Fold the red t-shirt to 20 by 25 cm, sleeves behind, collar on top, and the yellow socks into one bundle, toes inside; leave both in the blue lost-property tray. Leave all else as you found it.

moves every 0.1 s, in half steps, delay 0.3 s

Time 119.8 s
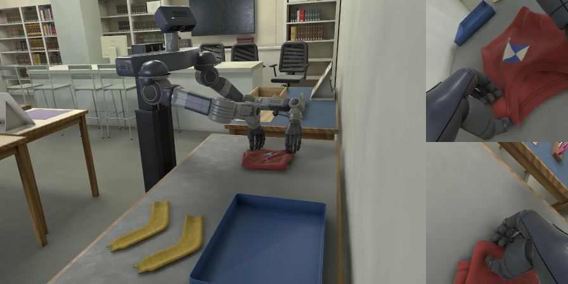C518 R539641649496599487532513594026t515527624i521569625m504567625r487563621l472565609e501570562 L583641636495599485531516594036t515479624i521428626m504428625r487428622l472426609e538600715

Rt503531488i500483495m500491497r500499500l500499500 Lt500495500i500504500m500505500r500505500l500505500
Ri500486495m500492497r500498500l500497500 Li500504500m500505500r500505500l500505500
R498502498t502514494m500494499r500497500l500496500 L496502499t500495500i500505500m500505500r500506500l500505500
Rt502509496i499490497m500495499r500496500l500496500 Lt500495500i500505500m500505500r500506500l501505500
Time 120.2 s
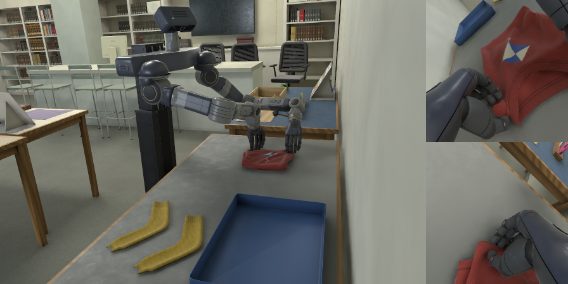C518 R539642648496599487532514594005t516541620i521560623m504562624r487562621l472565609e501570562 L583641636495599485531516594029t515477624i521433625m504432625r487433622l472431609e538600715

Rt502509496m500496500r500496500l500497500 Lt500495500i500505500m500505500r500506500l501505500
Rt499487508i500503503m500501503r500495500l500495500 L498498500t500495500i500506500m500505500r500506500l500505500
R498500498i500502502m500500503r500495500l500495500 Lt500495500i500506500m500505500r500506500l500505500
Rt500490506i500500502m500499502r500495500l501495500 Lt500495500i500506500m500505500r500506500l500505500
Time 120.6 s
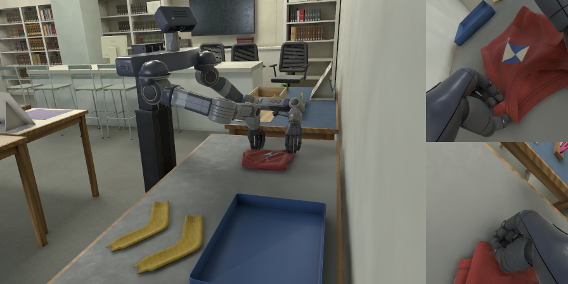C518 R539642648496599487532514594000t516552617i521557623m504556622r487559621l472560609e501570562 L583641636495599485531516594019t515472624i521437626m504438625r487440622l472437609e538600715

Rt500500502i500498501m500497501r500495500l501495500 Lt500495500i500507499m500505500r500506500l500505500
Rt500503501i500497501m500496501r500495500l500495500 Lt500494500i500508499m500505500r500506500l500505500
Rt500504500i500496500m500496500r500495500l500495500 Lt500493500i500508499m500506500r500505500l500505500
Rt500505500i500495500m500495500 L498500498t500492499m500506499l500505500
